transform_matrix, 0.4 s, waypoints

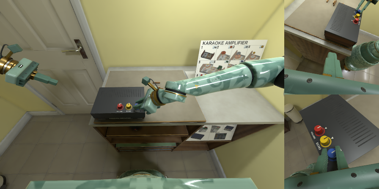R 417 20 960, 23 66 -71, 94 -33 0, 20. L 486 403 1051, 13 -70 -71, -98 -18 0, 0. Base. Head -1 50. Camera 146 -1 1358, 65 -1 -76, -1 -100 0
right matrix: 0.235 0.944 0.234 0.417 0.673 -0.331 0.662 0.020 0.702 0.002 -0.712 0.960; gripper: 0.020
left matrix: 0.128 -0.984 0.127 0.486 -0.695 -0.180 -0.696 0.403 0.708 0.001 -0.706 1.051; gripper: 0.000
base: 0.000 0.000 0.000
head: -0.011 0.869

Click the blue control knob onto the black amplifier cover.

right matrix: 0.243 0.944 0.225 0.417 0.679 -0.331 0.655 0.020 0.693 -0.007 -0.721 0.946; gripper: 0.000
left matrix: 0.135 -0.983 0.122 0.486 -0.700 -0.182 -0.690 0.404 0.701 0.008 -0.713 1.051
base: 0.000 0.000 -0.001
head: -0.013 0.870
